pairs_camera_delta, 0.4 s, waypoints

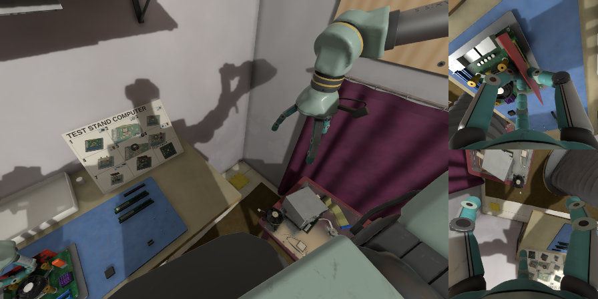R 220 -34 498, 0 70 71, -90 31 -31, 142, tips 0 -82 147, 71 41 147, -71 41 147. L -575 345 511, -2 69 72, -67 -54 50, 7, tips 0 16 146, 7 -7 146, -6 -7 146. Base. Camera 1476, 0 -70 -71

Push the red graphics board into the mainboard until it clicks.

R: position x=+0 y=+0 z=+0 | L: position x=-1 y=-4 z=-4 rotation rx=+0.1 ry=-0.1 rz=+0.1 grip=-2 thumb thumb_x=+0 thumb_y=-2 thumb_z=-1 index index_x=+1 index_y=+1 index_z=-1 middle middle_x=-1 middle_y=+1 middle_z=-1 | base forward=+0 left=+0 turn_left=+0.0
